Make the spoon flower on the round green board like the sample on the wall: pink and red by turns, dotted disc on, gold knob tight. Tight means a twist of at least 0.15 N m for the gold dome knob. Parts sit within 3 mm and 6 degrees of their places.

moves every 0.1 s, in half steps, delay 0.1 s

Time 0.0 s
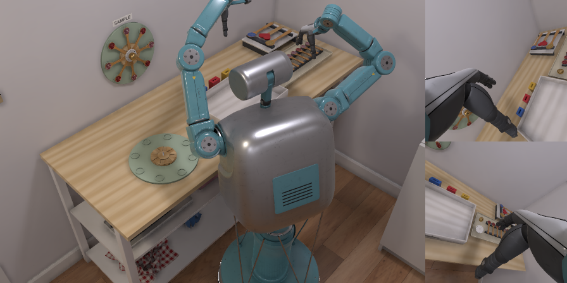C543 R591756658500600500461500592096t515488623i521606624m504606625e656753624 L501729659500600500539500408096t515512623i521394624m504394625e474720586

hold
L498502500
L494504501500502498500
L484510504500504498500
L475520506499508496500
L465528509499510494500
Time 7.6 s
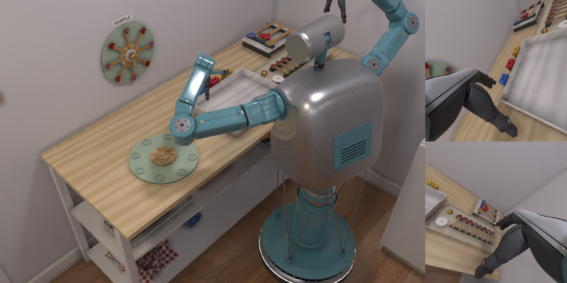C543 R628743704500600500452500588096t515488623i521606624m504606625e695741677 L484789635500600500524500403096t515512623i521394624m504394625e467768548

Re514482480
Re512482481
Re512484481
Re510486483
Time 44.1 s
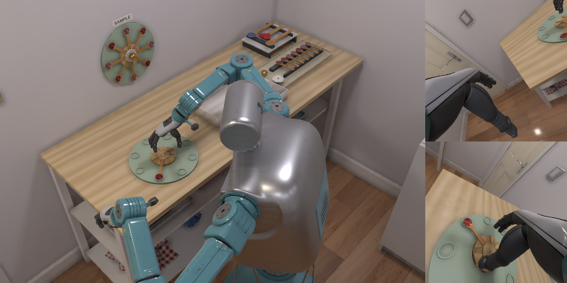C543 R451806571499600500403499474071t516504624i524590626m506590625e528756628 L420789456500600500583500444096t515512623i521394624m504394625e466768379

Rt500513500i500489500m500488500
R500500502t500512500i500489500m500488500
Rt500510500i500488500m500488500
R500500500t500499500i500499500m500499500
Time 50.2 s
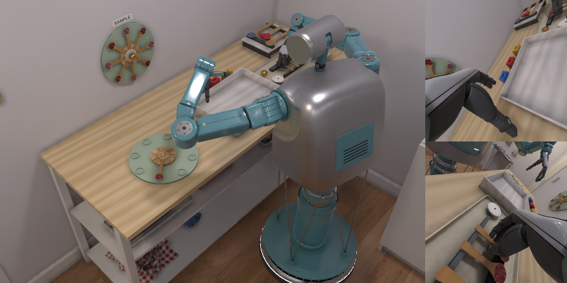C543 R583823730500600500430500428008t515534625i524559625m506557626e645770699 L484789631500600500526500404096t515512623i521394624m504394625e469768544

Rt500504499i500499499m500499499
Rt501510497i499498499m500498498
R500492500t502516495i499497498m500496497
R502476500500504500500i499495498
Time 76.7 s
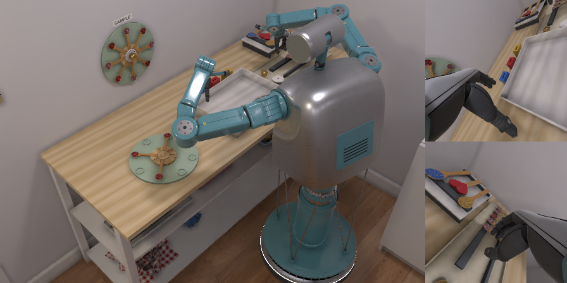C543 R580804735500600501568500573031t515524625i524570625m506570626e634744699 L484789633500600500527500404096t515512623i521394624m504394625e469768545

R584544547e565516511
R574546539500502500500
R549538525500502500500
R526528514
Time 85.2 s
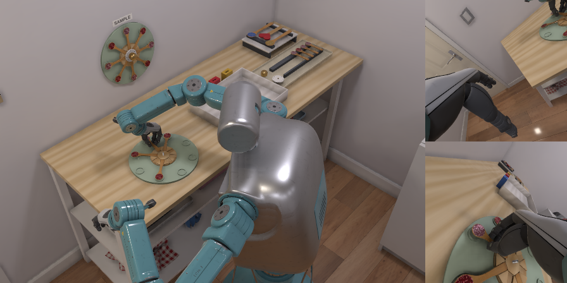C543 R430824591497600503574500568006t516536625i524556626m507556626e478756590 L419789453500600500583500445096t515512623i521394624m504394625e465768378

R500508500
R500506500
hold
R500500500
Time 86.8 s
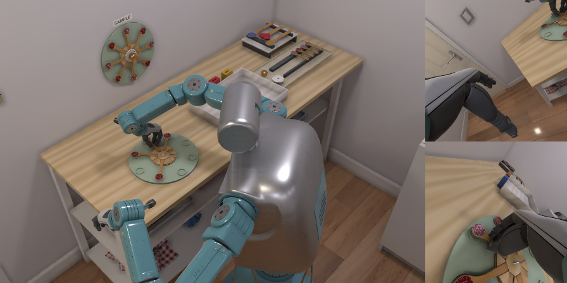C543 R430824591496600503573501568006t516536625i524557626m507556626e479756590 L419789453500600500583500445096t515512623i521394624m504394625e465768378

hold
R500500500500500500500
hold
hold
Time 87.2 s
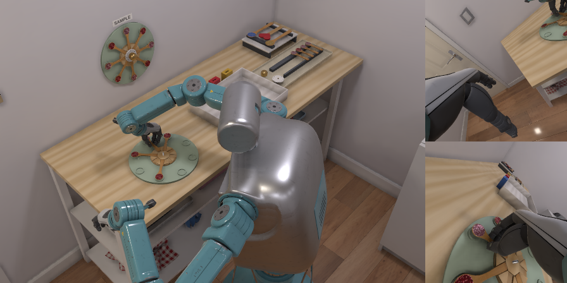C543 R430823591497600503573500568006t516536625i524557626m507556626e478756589 L419789453500600500583500445096t515512623i521394624m504394625e465768378

R500502500
R500504502500498500500
R500508502
R500508500
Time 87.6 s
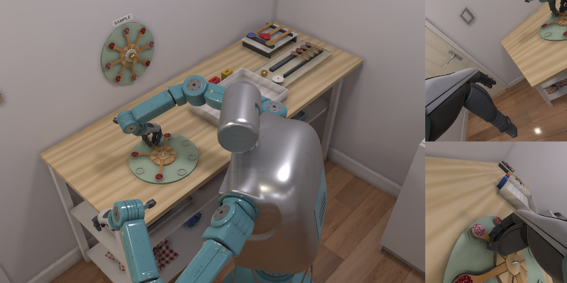C543 R430824591497600503573500568006t516536625i524557626m507556626e479756590 L419789453500600500583500445096t515512623i521394624m504394625e465768378

R500506500
hold
hold
hold
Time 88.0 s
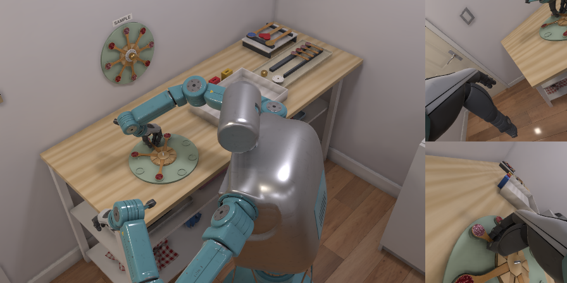C543 R430825591497600503573500568006t516536625i524557626m507556626e478757590 L419789453500600500583500445096t515512623i521394624m504394625e465768378

Rt501507498i499497499m499496499
R500502500t499500500i500499500m500499500
Rt500499500i500501500m500501500
Rt500499500i500502500m500502500
Rt500499500i500503500m500503500
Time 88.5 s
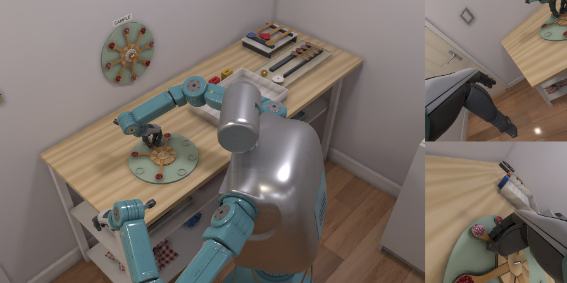C543 R430825591497600503573500568009t516534625i524558626m507557626e478757590 L419789453500600500583500445096t515512623i521394624m504394625e465768378

Rt500498500i500503500m500503500
Rt500492499i500507499m500508499
Rt500490499i500510499m500511499
R500492500
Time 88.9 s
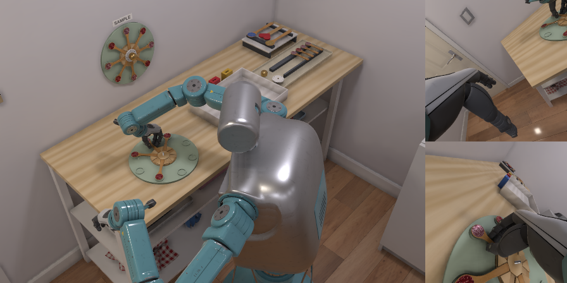C543 R430825591497600503573500568018t516530625i524563625m507563626e478757590 L419789453500600500583500445096t515512623i521394624m504394625e465768378

R500476500500494500500t499496500i500505500m500505500
R498432509498462499500
R497394519497430495500e540418544
R497398538497422495500e550418549
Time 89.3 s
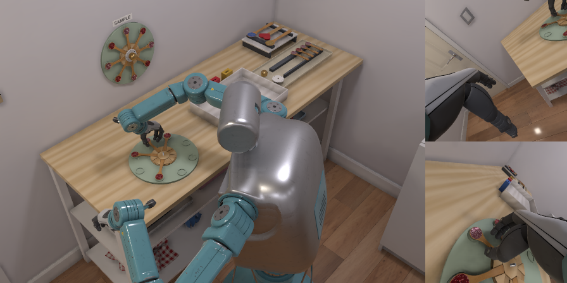C543 R429815592497600502559500581031t515524624i524569625m507570625e483747595 L418789453500600500583500445096t515512623i521394624m504394625e465768378

R496428549499434494500
R497462536499462496500
R499488513500486498500
hold
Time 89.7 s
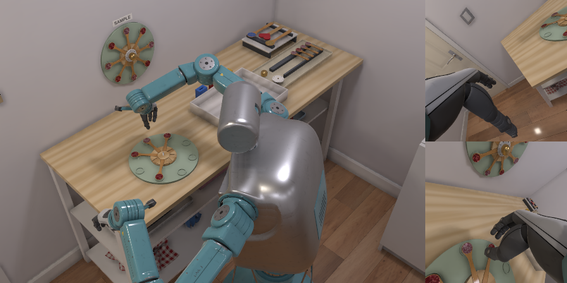C543 R429802600500600500523500597031t515524624i524569625m507570625e489740601 L419789453500600500583500445096t515512623i521394624m504394625e465768378

hold
R500500500 B500499499
B500495495
B501487486
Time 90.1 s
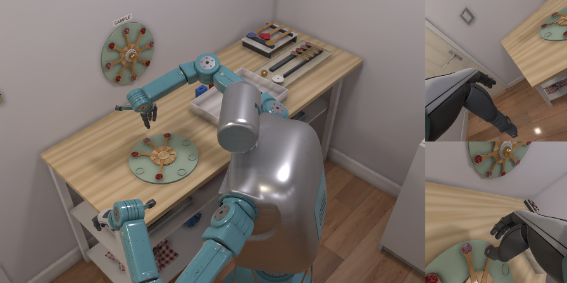C543 R429802600500600500523500597031t515524624i524569625m507570625e490740602 L419789454500600500583500445096t515512623i521394624m504394625e465768379

B502477476
B502467467
B502458458
R500500502 B502451450
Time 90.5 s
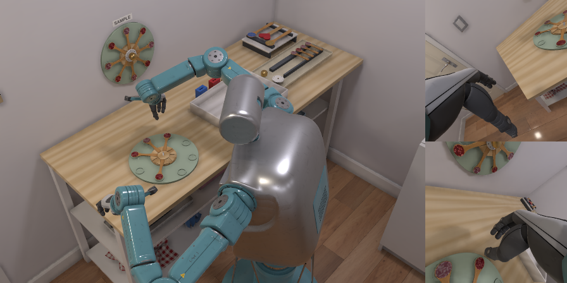C543 R442802621500600500531500595031t515524624i524569625m507570625e505740621 L419789476501600500578500438096t515512623i521394624m504394625e458768401

B502445444
B501441439
B501437435
B501434432
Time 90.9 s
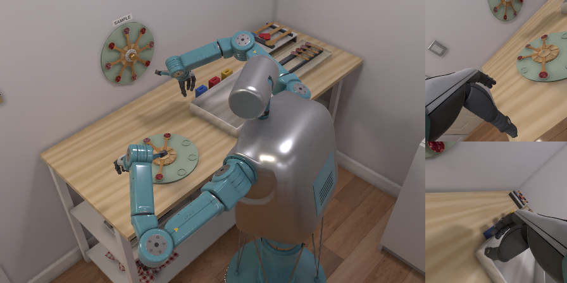C543 R475802662500600500548500588031t515524624i524569625m507570625e539740651 L427789523501600500566500425096t515512623i521394624m504394625e452768444

B502433431
B502434431
B501435433
B501438437
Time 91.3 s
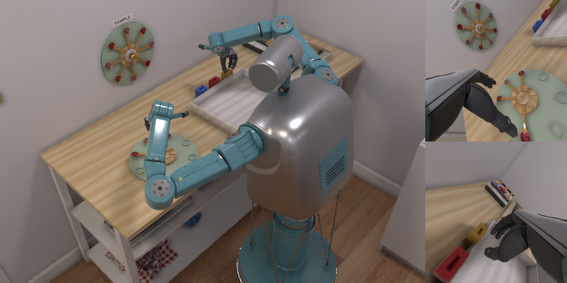C543 R524802702500600500565500576031t515524624i524569625m507570625e584740678 L447789577501600500549499413096t515512623i521394624m504394625e455768494

B501443441
B502449447
B502456454
B502463462
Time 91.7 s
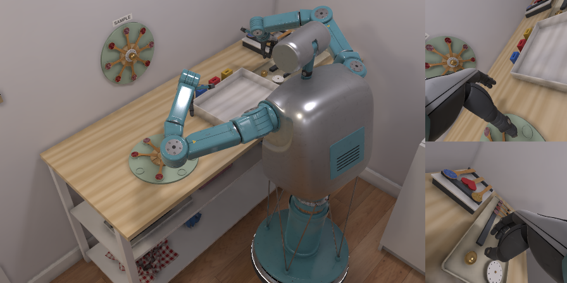C543 R565802725500600500576500565031t515524624i524569625m507570625e614740690 L470789613500600500534499406096t515512623i521394624m504394625e462768525

B501472471
B501481481
B501491490
hold
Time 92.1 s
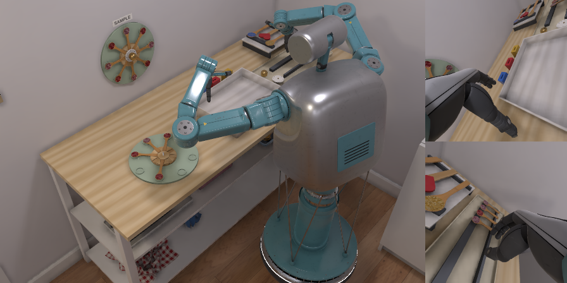C543 R591802735500600500582500557031t515524624i524569625m507570625e637740695 L486788633500600500525500403096t515512623i521394624m504394625e470768545

hold
hold
hold
hold
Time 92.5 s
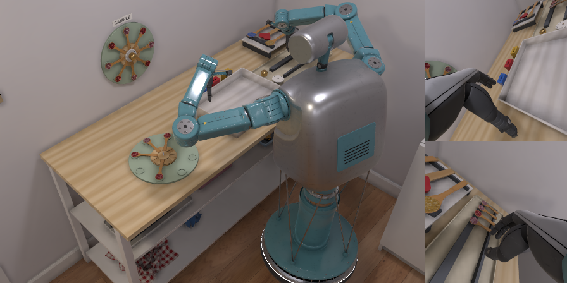C543 R592802735500600500582500557031t515524624i524569625m507570625e638740696 L486789634500600500525500403096t515512623i521394624m504394625e470768546

hold
R503502503
R515510519500494500500
R530524538500488500500
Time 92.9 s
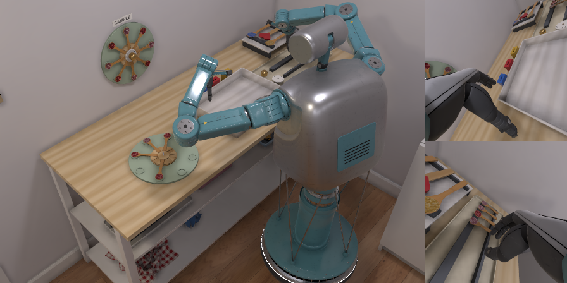C543 R593803737500600500582500558031t515524624i524569625m507570625e639740696 L486789634500600500525500403096t515512623i521394624m504394625e470768546

R549544562500480500500
R563558577500476500500
R550554562500480500500
R527540534500488502500e519516503
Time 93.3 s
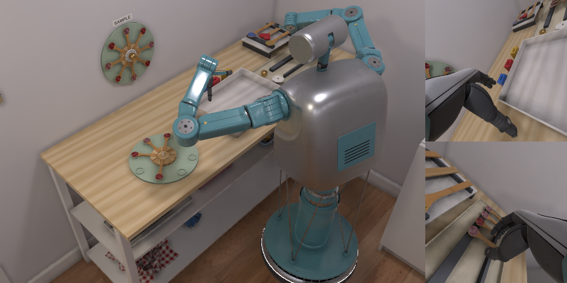C543 R604813750500600499572500569031t515524624i524569625m507570625e647746698 L487789634500600500525500403096t515512623i521394624m504394625e470768546

R510520514502494501500
R503506503502498500500
hold
hold
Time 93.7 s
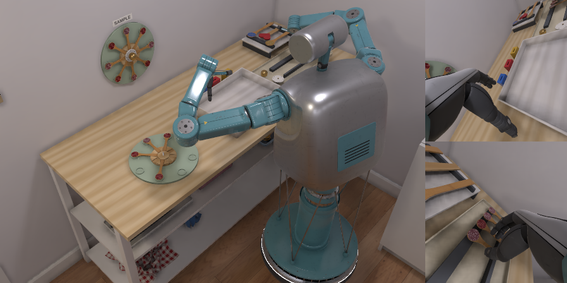C543 R605816752500600500570500571031t515524624i524569625m507570625e648747698 L486789634500600500525500403096t515512623i521394624m504394625e470768546

hold
hold
hold
R498498500
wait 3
R500518500t500506500i500496500m500495500
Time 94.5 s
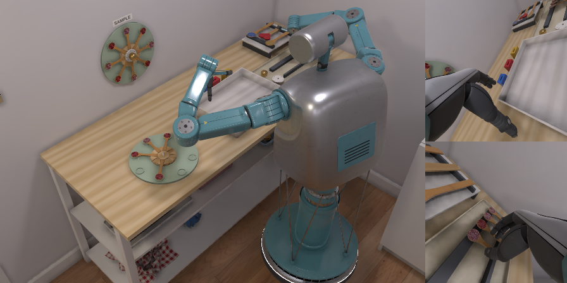C543 R605816752500600500570500571031t515524624i524569625m507570625e648747698 L486789634500600500525500403096t515512623i521394624m504394625e470768546

R500536500
R500536500i500496500m500495500
R500526500t500505500i500496500m500494500
R500514500t500504500i500496500m500495500
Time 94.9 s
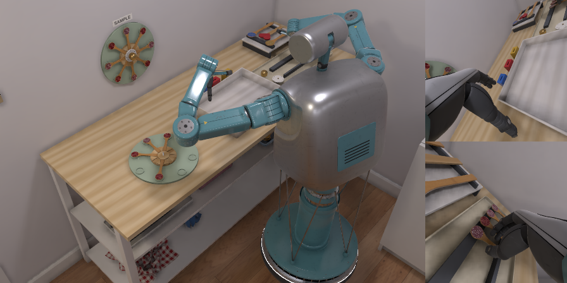C543 R605822752500600500570500571021t515529624i524565625m507565625e647751699 L486789634500600500525500403096t515512623i521394624m504394625e470768546

Rt500504500i500496500m500494500
Rt500505500i500496500m500494500
Rt500505500i500496500m500494500
Rt500505500i500496500m500494500
